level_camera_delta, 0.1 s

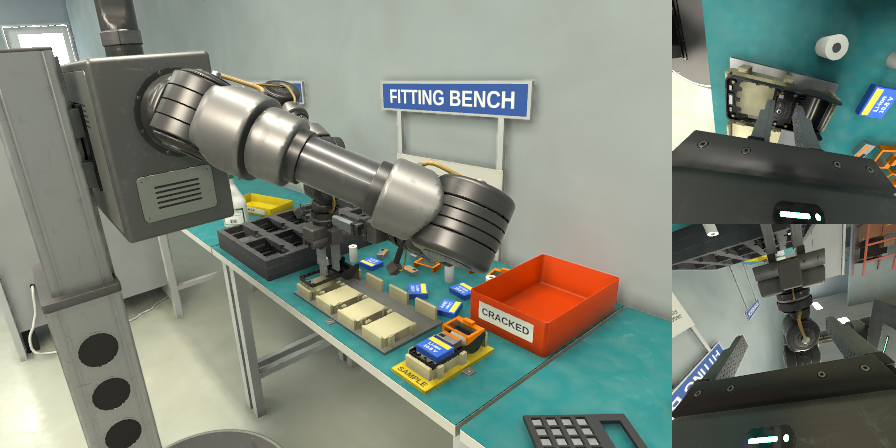R 25 339 993, -58 0 82, -82 0 -58, 110. L -55 498 1063, 0 100 0, 81 0 58, 26. Base. Camera 553, -3 34 94, 100 8 0

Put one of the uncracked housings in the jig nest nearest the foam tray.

R500500500 L500504499500500500490 B500500500
